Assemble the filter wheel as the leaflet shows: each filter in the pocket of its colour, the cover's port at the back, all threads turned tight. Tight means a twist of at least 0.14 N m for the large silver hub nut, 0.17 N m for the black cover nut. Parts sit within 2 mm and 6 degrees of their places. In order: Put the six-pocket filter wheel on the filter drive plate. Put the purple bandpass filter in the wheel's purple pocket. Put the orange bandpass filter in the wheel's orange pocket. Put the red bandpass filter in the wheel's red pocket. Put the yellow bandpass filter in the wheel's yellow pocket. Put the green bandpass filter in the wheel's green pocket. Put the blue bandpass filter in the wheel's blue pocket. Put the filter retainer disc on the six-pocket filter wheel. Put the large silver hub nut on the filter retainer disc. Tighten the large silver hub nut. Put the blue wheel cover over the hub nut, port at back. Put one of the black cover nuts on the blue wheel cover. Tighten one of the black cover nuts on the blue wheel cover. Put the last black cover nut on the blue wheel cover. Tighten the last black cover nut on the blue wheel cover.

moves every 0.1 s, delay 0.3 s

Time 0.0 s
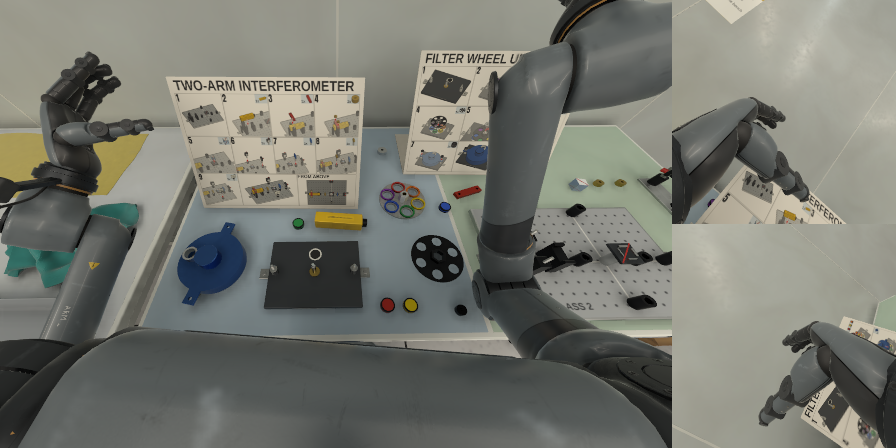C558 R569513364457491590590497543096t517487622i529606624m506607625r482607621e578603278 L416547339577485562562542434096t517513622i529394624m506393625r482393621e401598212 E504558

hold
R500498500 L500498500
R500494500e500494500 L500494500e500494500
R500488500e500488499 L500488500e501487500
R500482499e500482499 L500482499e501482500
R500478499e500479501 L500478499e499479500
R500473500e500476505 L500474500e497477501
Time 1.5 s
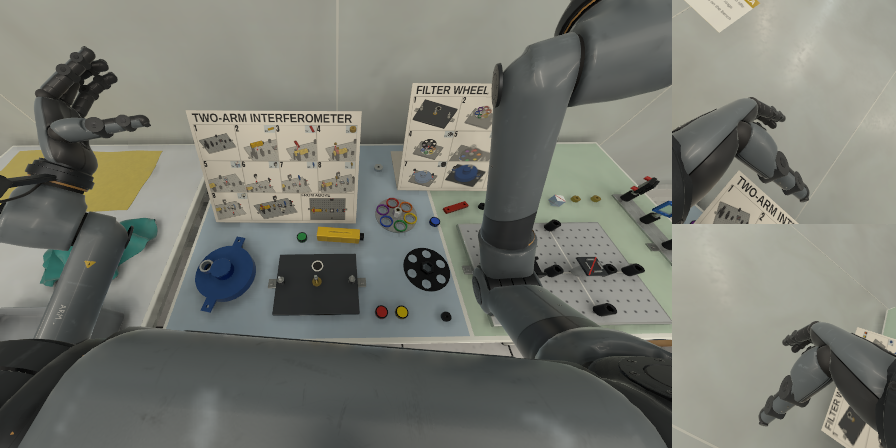C558 R569511364457491590590497543096t517487622i529606624m506607625r482607621e579602280 L416545339577485562562542434096t517513622i529394624m506393625r482393621e400597212 E504558

R500481500e500481499 L500481500e501480500
R500480499e500480499 L500480500e501480500
R500479499e500479500 L500479500e500479500
R500480500e500480500 L500479500e500479499
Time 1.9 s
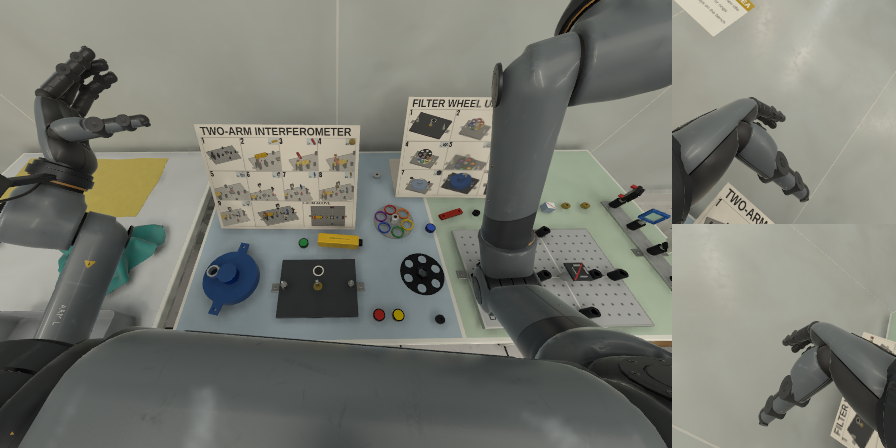C558 R569512364457491590590497543096t517487622i529606624m506607625r482607621e579602280 L416545339577485562562542434096t517513622i529394624m506393625r482393621e400597212 E504558

R500480500e500480500 L500480499e500480499
R500483500e500482498 L500483499e502482499
R500488500e500486494 L500488500e504484499
R500494500 Le503491499
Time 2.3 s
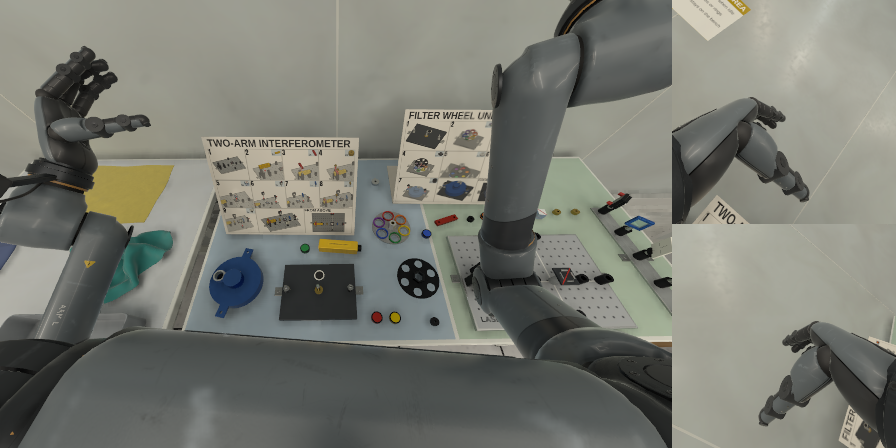C558 R569512364457491590590497543096t517487622i529606624m506607625r482607621e579602280 L416545339577485562562542434096t517513622i529394624m506393625r482393621e400597212 E504558

L500498500
R500500500 L500499500
hold
hold
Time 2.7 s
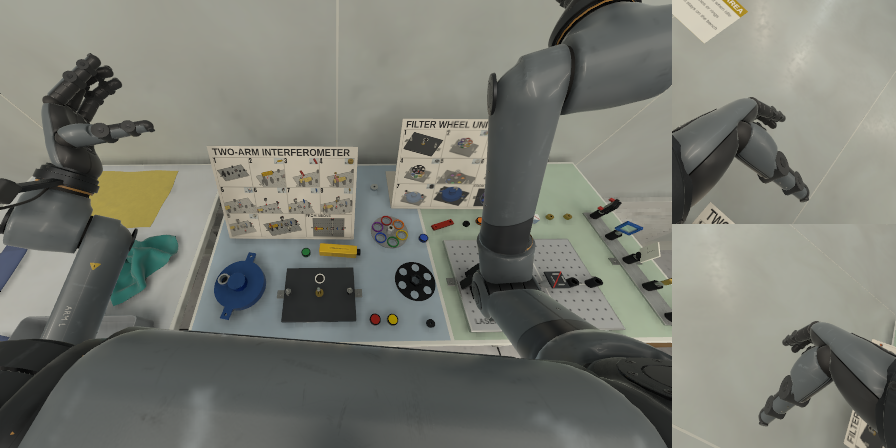C558 R569514364457491590590497543096t517487622i529606624m506607625r482607621e578603278 L416547339577485562562542434096t517513622i529394623m506393625r482393621e401598212 E504558

hold
B500500507
B500500520
L499500500 B500500533
R497499501 B500500534
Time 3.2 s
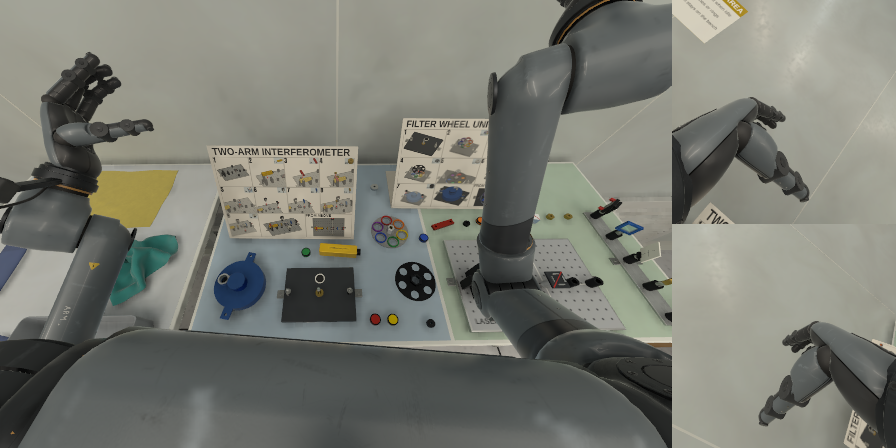C558 R569513364457491590590497543096t517487622i529606624m506607625r482607621e578603278 L416547339577485562562542434096t517513622i529394623m506393625r482393621e401598212 E504558

R497499500 B500500521
R501500499
L503499500
R504500500
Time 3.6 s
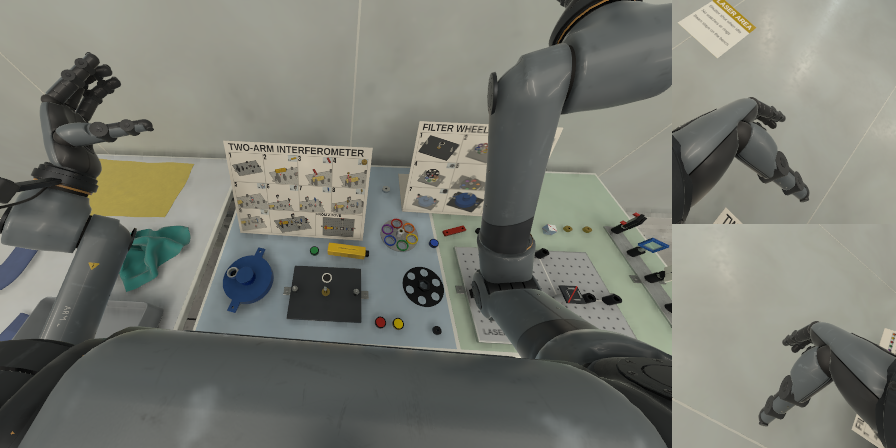C558 R568513364457491590590497543096t517487622i529606623m506607625r482607621e578603279 L416547339577485562562542434096t517513622i529394623m506393625r482393621e401598211 E504558

hold
hold
hold
hold
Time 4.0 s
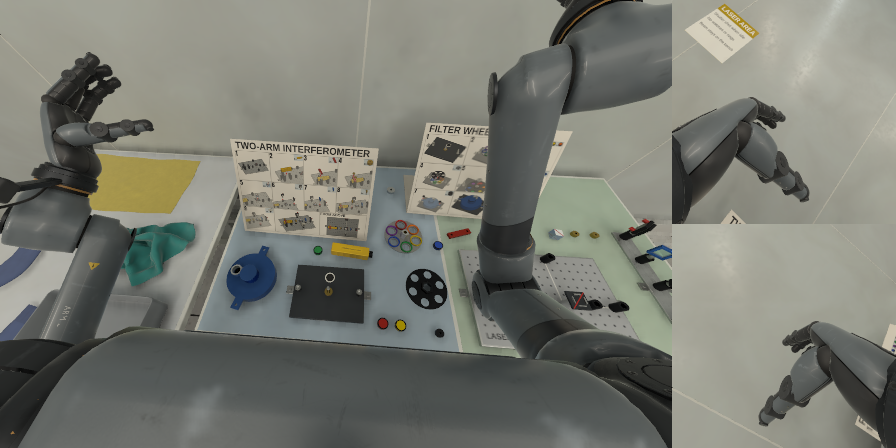C558 R569513364457491590590497543096t517487622i529606623m506607625r482607621e578603278 L416547339577485562562542434096t517513622i529394623m506393625r482393621e400598212 E504558

hold
hold
Rm500497500
Rm500480498r501487501
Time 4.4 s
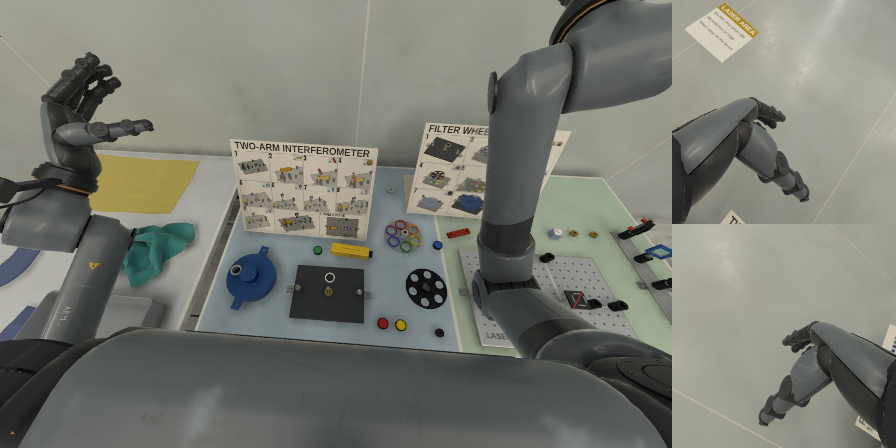C558 R569513364457491590590497543096t517487622i529606623m506607625r482607621e579603278 L416547339577485562562542434096t517513622i529394623m506393625r482393621e401598212 E504558

Rm500453484r503461495
Ri500499500m500444461r505439469
Rm500459455r504448452
Rm500483467r501474453
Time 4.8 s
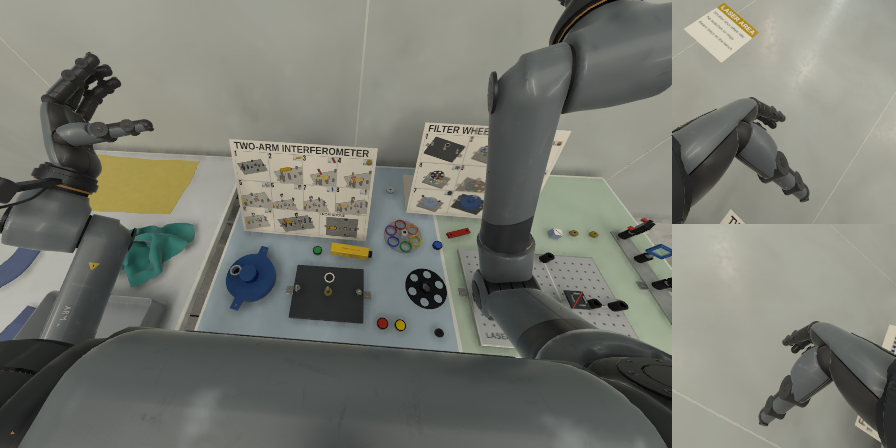C558 R569513364457491590590497543096t517487622i529606623m506594624r483599622e578603278 L416547339577485562562542434096t517513622i529394623m506393625r482393621e401598212 E504558

hold
Rm500499495
Rr500500497
R500503501499500499500m500500499
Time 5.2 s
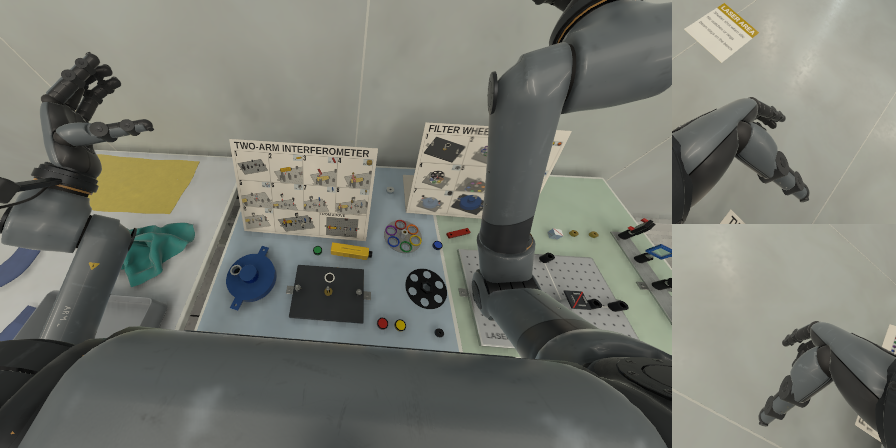C558 R569513364457491590590497543071t517487622i529605624m506544578r487540573e578603278 L416547339577485562562542434096t517513622i529394623m506393625r482393621e401598212 E504558

R499514503497499497500
R497531507492499494500
R495550509488498490500
R494570508484496486500
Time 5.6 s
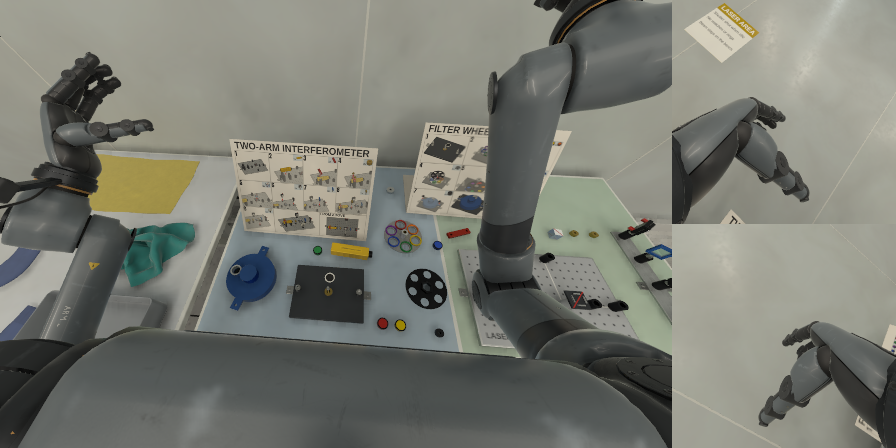C558 R569515364457492590590496543071t517487622i529605624m506544575r487540567e579604277 L416547339577485562562542434096t517513622i529394623m506393625r482393621e401598212 E504558

R493585504480494484500
R493595497477492484500
R492603489476491484500
R491602480476490485500
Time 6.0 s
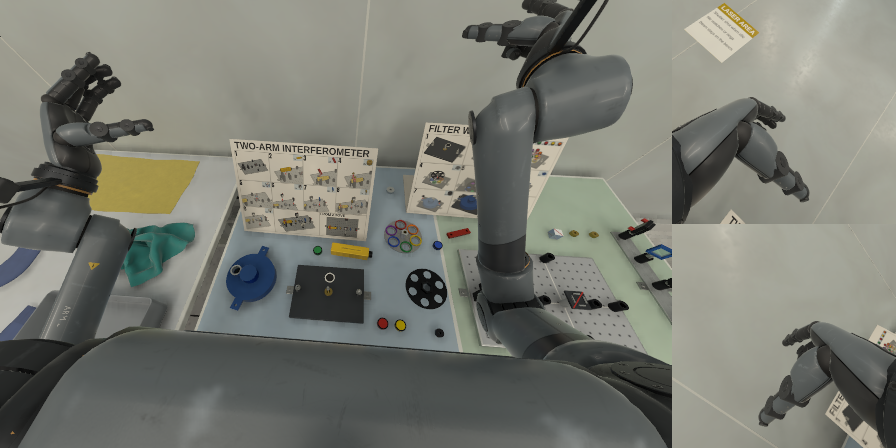C558 R566541368454518587587490548071t517487622i529605624m506544575r487540567e582610262 L416547339577485562562542434096t517513622i529394623m506393625r482393621e401598212 E504558

R491597472477489487500
R492585467480489490500
R493571467483490492500
R494553471486492495500e503497470
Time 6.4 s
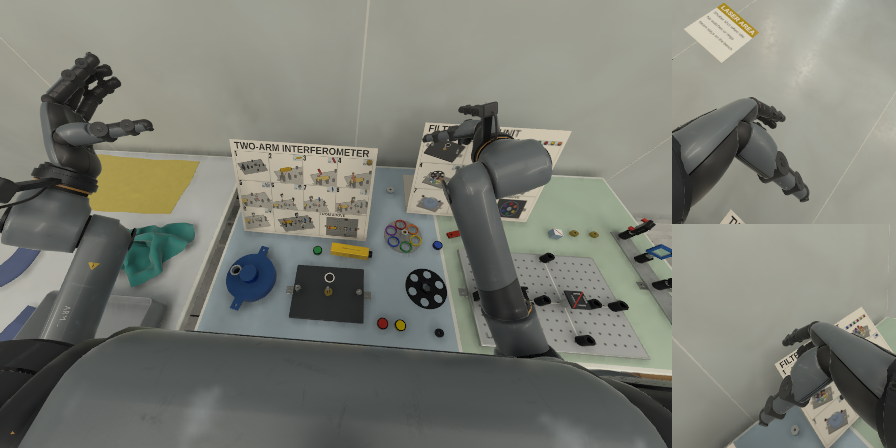C558 R562586361452557567577490563071t517487622i529605624m506544575r487540567e586614239 L416547339577485562562542434096t517513622i529394623m506393625r482393621e401598212 E504558

R496534480491495497500e500498482
R498515491496497499500e501499493
Re501499499
hold
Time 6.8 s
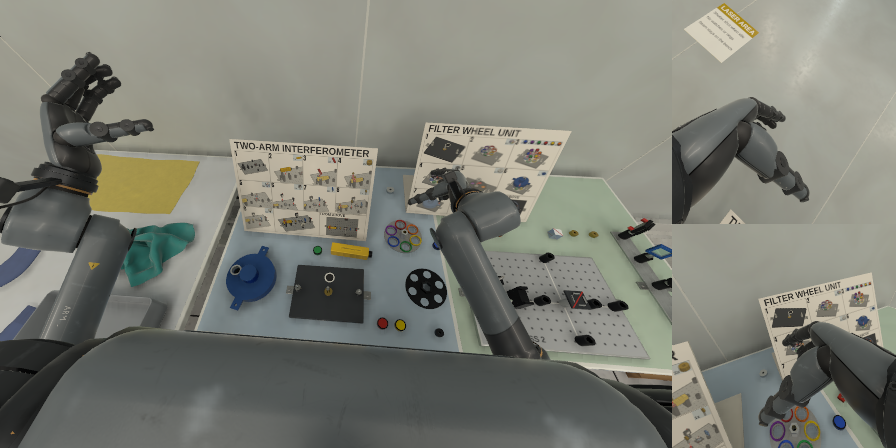C558 R559615347452575545567499574071t517487622i529605624m506544575r487540567e588613225 L416547339577485562562542434096t517513622i529394623m506393625r482393621e401598212 E504558

hold
hold
hold
R502508495498499501500t500503501i499492502
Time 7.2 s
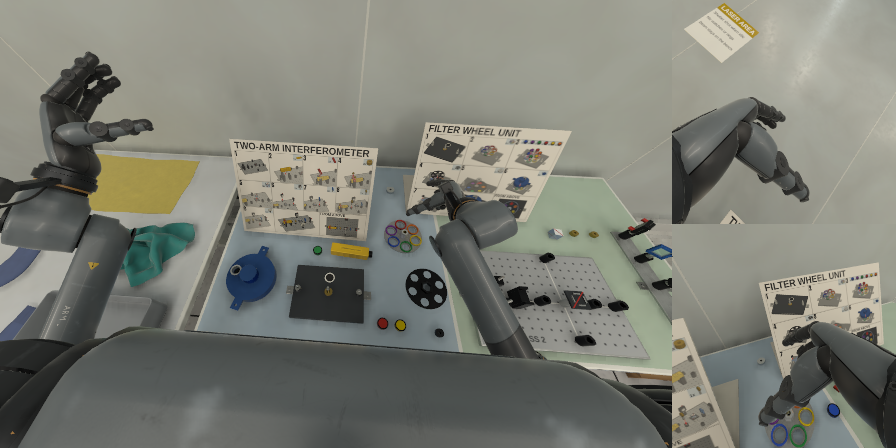C558 R559617346451576542566500576071t517487622i529605624m506544575r487540567e588613224 L416547339577485562562542434096t517513622i529394623m506393625r482393621e401598212 E504558

R503517490495498503500t500508502i499486502
R504527486494498504500t500512502i499485501
R504534484494497504500t500510501i499489500
R503535487496498503500t500511500i499490500
R503534492497499502500t500510500i499489500
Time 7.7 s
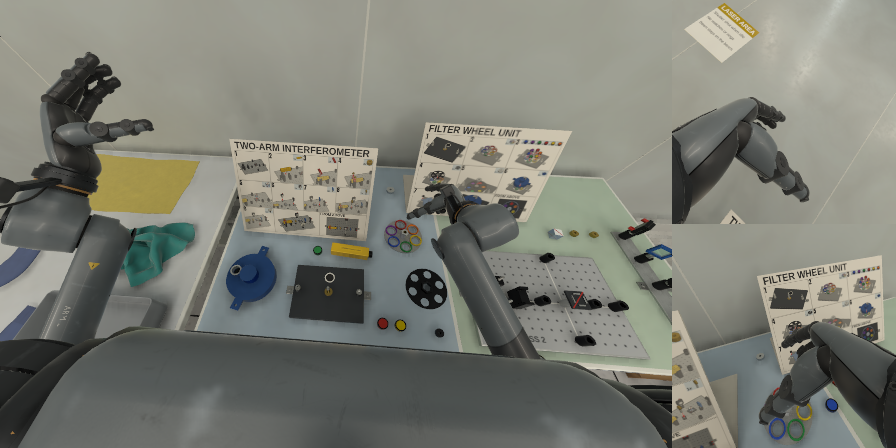C558 R560622343448577538564505577061t517492623i528595625m506544575r487540567e589612220 L416547339577485562562542434096t517513622i529394623m506393625r482393621e401598212 E504558

R501533496498499502500t500510500i499489500
R500533498t500510500i499490500e498500496
R500528499t500509500i500495500e497500497
R501520499t500508500i500497500
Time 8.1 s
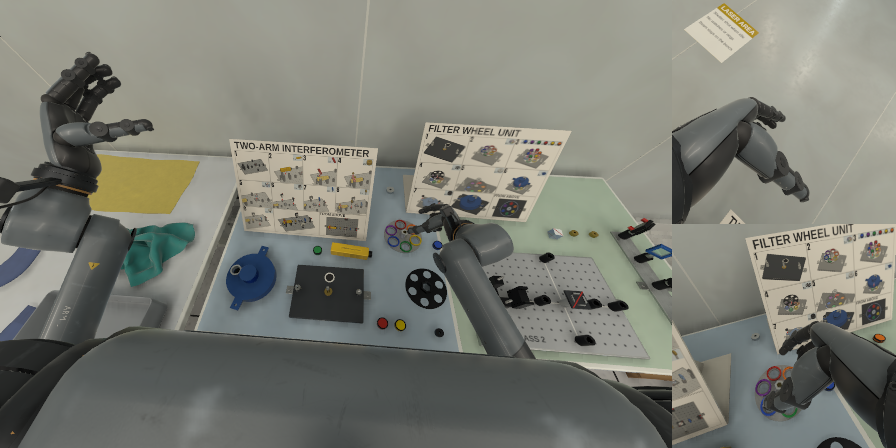C558 R561638338444577532562513578040t517506624i527581625m506544575r487540567e588611215 L416547339577485562562542434096t517513622i529394623m506393625r482393621e401598212 E504558

R500510500t500498499i500496499
R500504500t500508499i499487497m500500498r500500498
Rt500502500i500501500m500500501r500500499
Rt500501500i500503501m500500501r500500501
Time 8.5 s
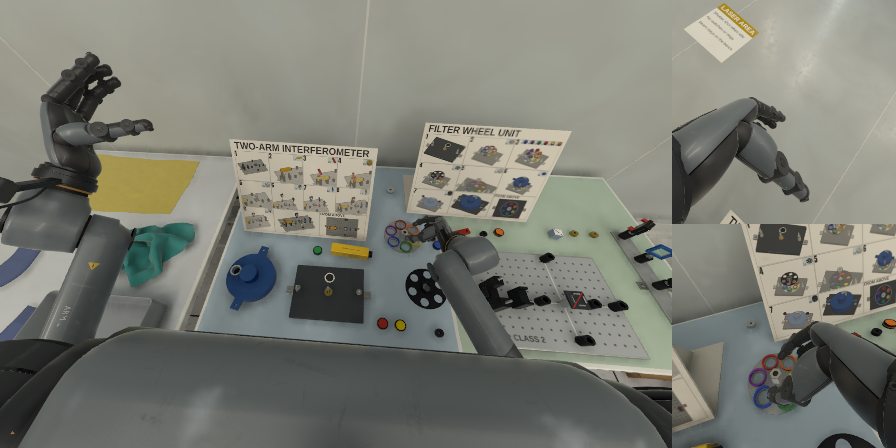C558 R561649338443576531561514578026t517516624i526574625m506544575r487540567e586611214 L416547339577485562562542434096t517513622i529394623m506393625r482393621e401598212 E504558

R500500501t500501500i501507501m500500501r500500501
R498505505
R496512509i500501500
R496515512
